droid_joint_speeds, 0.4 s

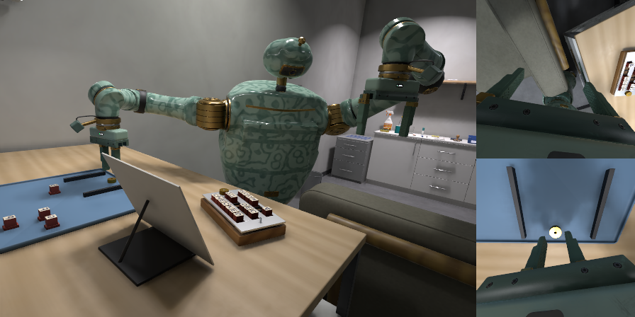R joints 102 128 -79 124 -122 115 -4, 245 -551 52, -1 1 -100, -61 -79 0, 34. L joints 143 32 -97 93 164 -124 106, 512 142 231, 0 0 -100, 0 -100 0, 110. Torso joints 163. Base. Camera 1079 -331 301, -95 20 -24, 19 98 6

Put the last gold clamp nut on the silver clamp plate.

[0.04, 0.00, -0.15, 0.02, -0.02, -0.13, 0.07, 0.69, 0.00, 0.00, 0.00, 0.00, 0.00, 0.00, 0.00, 0.00, 0.000, 0.000, 0.000, 0.000]
